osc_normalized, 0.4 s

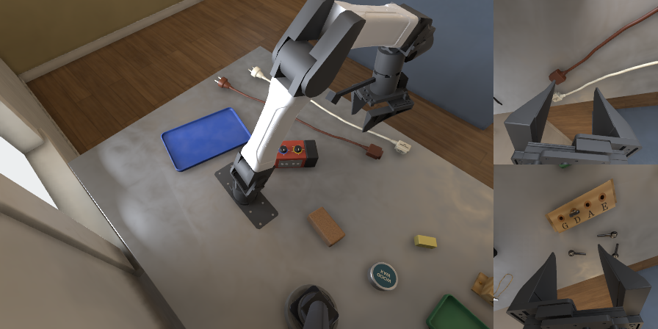R 396 -295 119, 1 5 -100, 11 99 5, 75. L 410 254 92, 9 -20 -98, 48 87 -13, 69. Camera -119 55 631, 32 42 -85, 80 -60 0

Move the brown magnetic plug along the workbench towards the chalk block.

[0.000, 0.000, 0.000, 0.000, 0.000, 0.000, -1.00, 0.044, -0.138, -0.072, -0.092, -0.151, -0.394, -0.71]
